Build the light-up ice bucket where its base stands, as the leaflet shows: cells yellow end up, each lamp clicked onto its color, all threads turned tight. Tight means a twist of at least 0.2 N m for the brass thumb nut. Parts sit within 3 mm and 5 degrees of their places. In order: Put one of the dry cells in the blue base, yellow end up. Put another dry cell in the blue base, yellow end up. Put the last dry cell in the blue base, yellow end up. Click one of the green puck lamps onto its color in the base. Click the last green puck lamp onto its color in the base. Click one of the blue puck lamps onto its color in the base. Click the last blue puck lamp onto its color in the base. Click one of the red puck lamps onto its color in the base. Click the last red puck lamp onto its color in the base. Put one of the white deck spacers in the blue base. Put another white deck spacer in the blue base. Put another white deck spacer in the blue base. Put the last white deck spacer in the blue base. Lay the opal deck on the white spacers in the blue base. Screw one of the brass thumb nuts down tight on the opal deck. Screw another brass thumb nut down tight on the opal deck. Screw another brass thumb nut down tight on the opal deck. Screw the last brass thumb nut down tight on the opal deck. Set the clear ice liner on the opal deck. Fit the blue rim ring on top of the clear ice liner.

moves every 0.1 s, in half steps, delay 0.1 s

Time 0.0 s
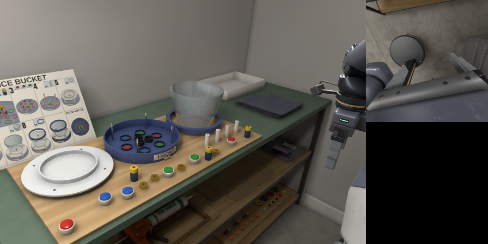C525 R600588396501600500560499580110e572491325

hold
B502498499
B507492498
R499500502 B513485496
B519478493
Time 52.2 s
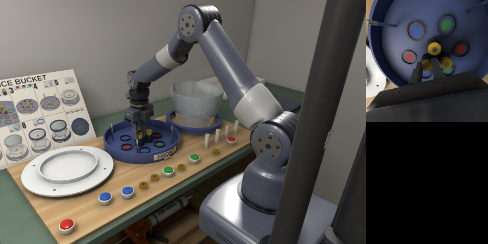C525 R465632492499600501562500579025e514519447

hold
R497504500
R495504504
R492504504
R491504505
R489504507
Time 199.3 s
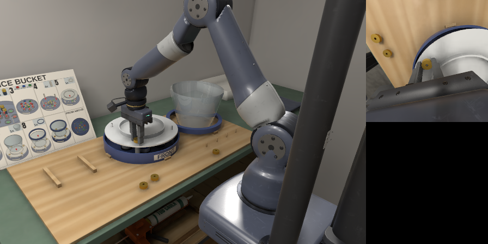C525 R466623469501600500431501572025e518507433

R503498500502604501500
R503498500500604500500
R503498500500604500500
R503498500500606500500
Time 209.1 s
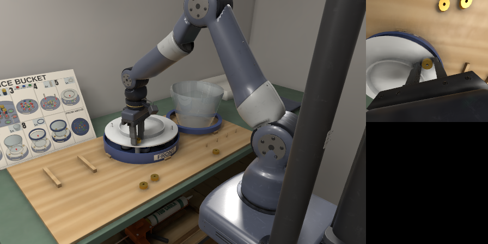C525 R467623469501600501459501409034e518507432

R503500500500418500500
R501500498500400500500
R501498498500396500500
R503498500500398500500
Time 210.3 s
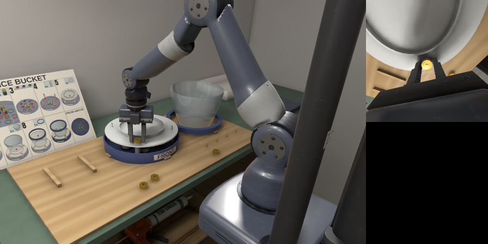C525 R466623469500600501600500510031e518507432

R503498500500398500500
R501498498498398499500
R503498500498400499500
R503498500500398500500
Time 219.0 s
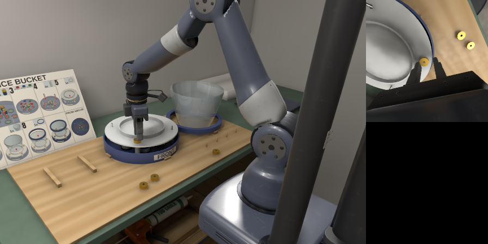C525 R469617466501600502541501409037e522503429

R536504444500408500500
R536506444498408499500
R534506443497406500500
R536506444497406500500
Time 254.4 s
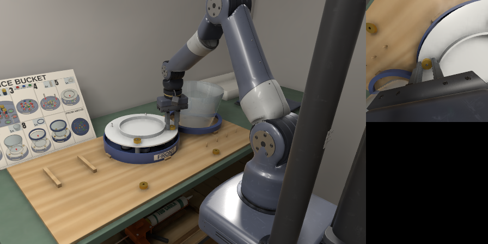C525 R496624498501600501410501457025e532507447

R503498500502586501500
R503498500502600501500
R503498500500602500500
R504498498500602500500
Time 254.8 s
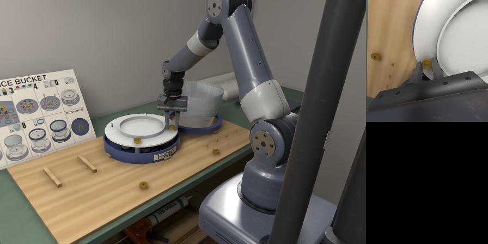C525 R496624498501600501401501516025e532507446

R503498500500602500500
R503498500500598500500
R503498500500600500500
R503498500500600500500
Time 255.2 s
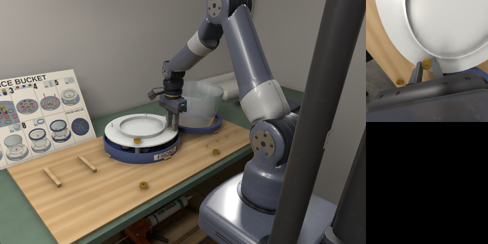C525 R497624498501600500440500580025e532507447

R501498498500602500500
R501498498500600500500
R501498498500600500500
R501498498500600500500
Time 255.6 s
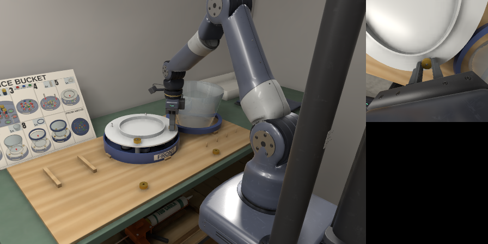C525 R497624498500600500513500599024e532507447

R500498500500600500500
R502498501500602500500
R502498501500598500500
R502498501500578500500
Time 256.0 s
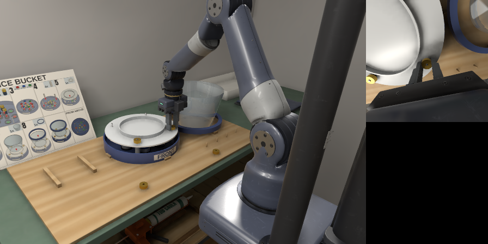C525 R497624498500600500578500563024e532507447

R502498501500562500500
R502498501500552500500
R502498501500550500500
R502498501502550501500
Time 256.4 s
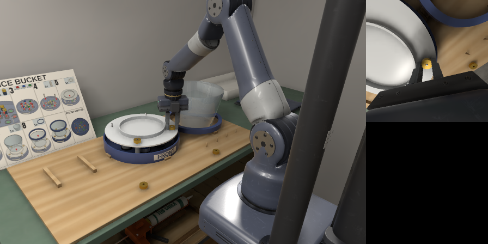C525 R496624498500600500598500520024e532507447

R502498501502548501500
R503498502500548500500
R503498502500548500500
R503498502500550500500
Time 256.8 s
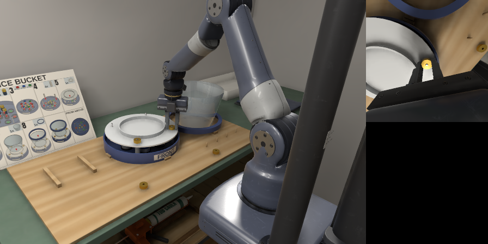C525 R496624498500600500599500483024e532507447

R503498502501550498500
R504498501501548498500
R504498501501548498500
R504498501501550498500
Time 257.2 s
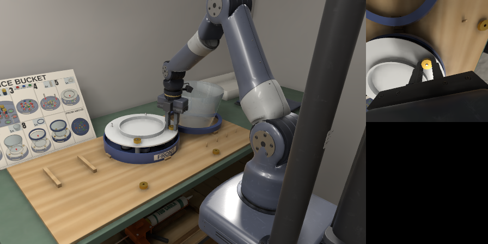C525 R496624498500600500585500448024e532507447

R504498501500550500500
R504498501500550500500
R504498501501548498500
R504498501501536498500
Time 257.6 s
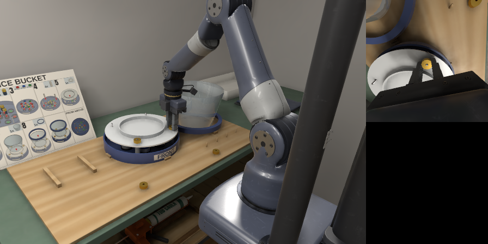C525 R496624498500600501560500420024e532507447

R504498501500524500500
R504498501500520500500
R503498500500496500500
hold
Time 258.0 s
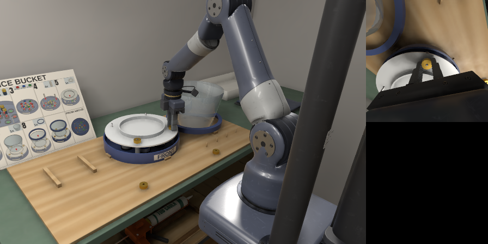C525 R496624498500600501547501412024e532507447

hold
hold
hold
R501498498500496500510
R501498498500496500508
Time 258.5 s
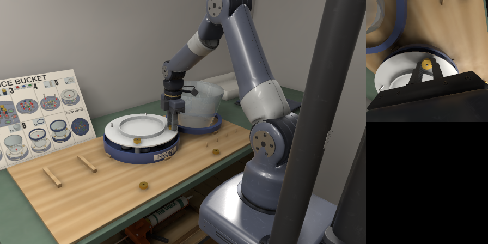C525 R496624498500600501551500414028e532507447

R501498498500498500500
hold
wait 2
R503496500
R503482500
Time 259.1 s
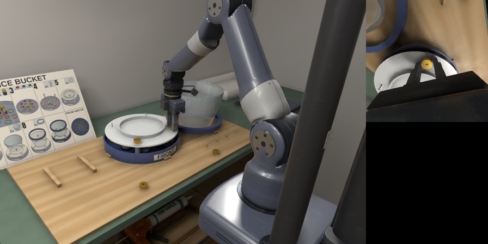C525 R496624498500600501552500414032e532507446

R507470498500492500500
R525466491500470500500
R548472484500446500512
R564488479500426500500
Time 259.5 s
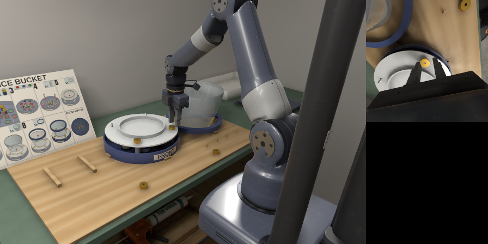C525 R500618497500600501564500424033e535504444

R577506476500412500500
R580514476500406500500
R577514476500406500500
R577514476500406500500
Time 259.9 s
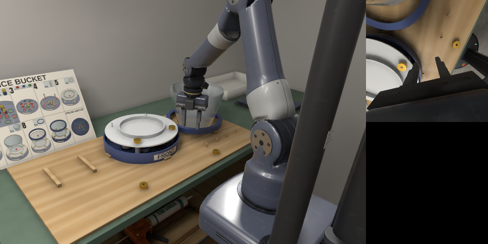C525 R516619492500600501598500480044e543499440

R578516474500406500500
R578520474498406499500
R573528478500412497500
R556544483501432498500
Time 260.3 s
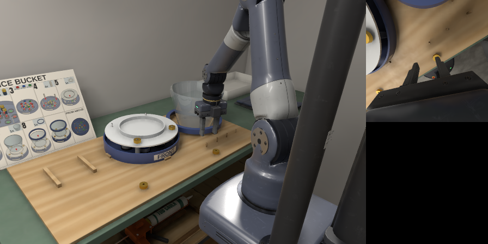C525 R533623486500600500587500549044e550496438

R537552488500456500500
R516540495500480500500
R505524496501494498500
R501512498
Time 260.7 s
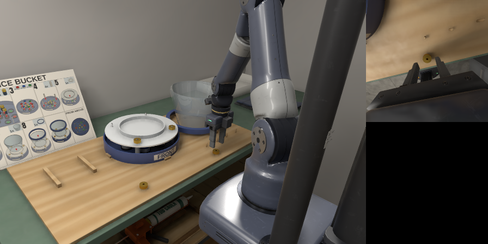C525 R540633484500600500570500571044e552499444

R500504500500500500500
hold
hold
R501498498
hold
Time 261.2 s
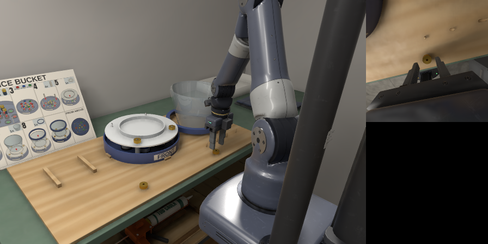C525 R540634484500600500570500571044e551500445

hold
R500516500500502500500
R501532498
R501534498500502500500
R501528498
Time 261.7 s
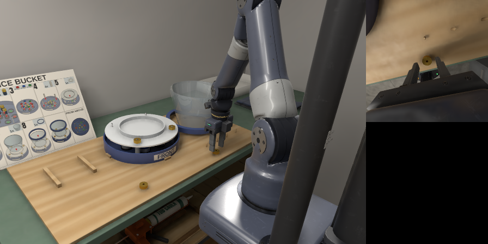C525 R540637484500600500571500571044e550502448

R500516500
R500504500
hold
R501500498500500500460
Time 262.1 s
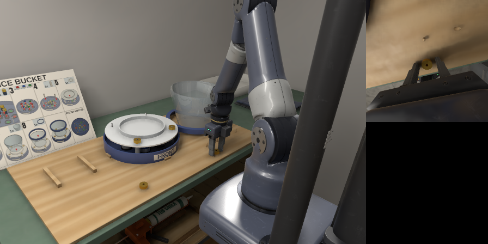C525 R540641484500600500571500570044e550504451

R501500498500500500460
R501498498500500500460
R500498500
hold
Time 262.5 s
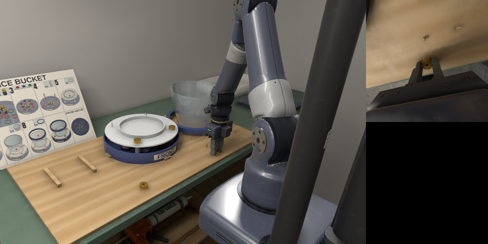C525 R540641484500600500571500570025e550504451

hold
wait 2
R501484498
R501466498
R499438502
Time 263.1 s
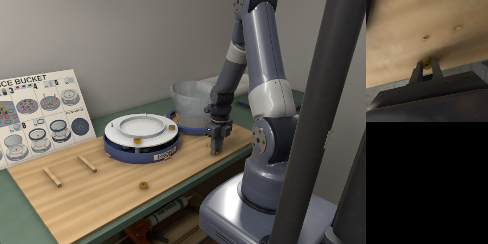C525 R540640484500600500571500570024e550503450

R494418505500498500500
R475416513500490500500
R454428527498484499500
R434456540498478499500
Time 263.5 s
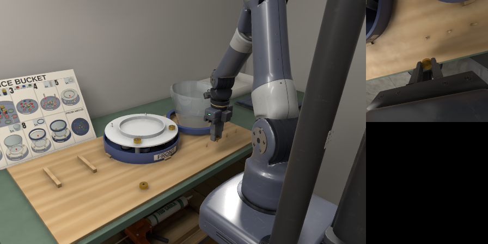C525 R538624485500600501569499573024e552496438

R420482547499472502500
R412494551499470502500
R411496553500472500500
R414496552502472501500
